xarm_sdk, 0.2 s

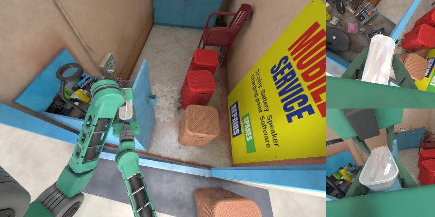R 332 363 254, 64 77 0, 77 -64 0, 58. L 373 412 267, 36 44 -82, 77 -63 0, 62. Base. Camera 248 43 757, 35 32 -88, 67 -75 0
right.set_servo_cartesian([332.2, 363.2, 253.9, 125.1, -90.0, 105.5])
right.set_gripper_position(470)
left.set_servo_cartesian([372.8, 412.5, 266.5, -179.8, -34.9, 50.5])
left.set_gripper_position(503)
base.move(0.0, 0.0, 0.0)

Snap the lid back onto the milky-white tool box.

right.set_servo_cartesian([332.0, 363.0, 253.8, -85.2, -89.9, -44.2])
right.set_gripper_position(635)
left.set_servo_cartesian([372.7, 412.4, 264.4, -179.9, -34.8, 50.6])
left.set_gripper_position(412)
base.move(0.1, -0.1, 0.0)
